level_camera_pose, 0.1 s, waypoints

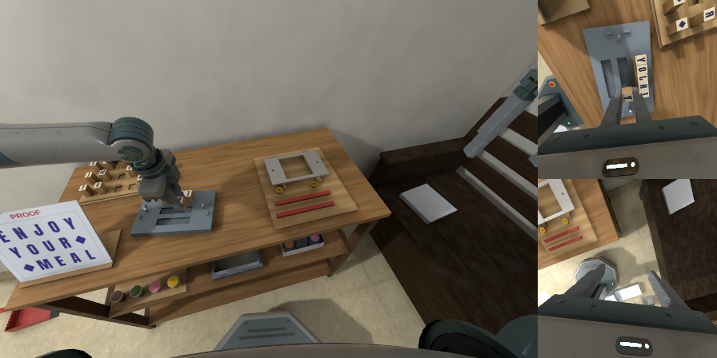R 450 261 285, 0 100 0, 97 0 -23, 102. L -273 512 348, -1 99 11, -7 -11 99, 23. Base. Camera 586, 0 76 65, 100 0 0
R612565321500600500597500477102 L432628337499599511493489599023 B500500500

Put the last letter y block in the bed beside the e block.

R612565321500600500597500478102 L432628337499599512493488599015
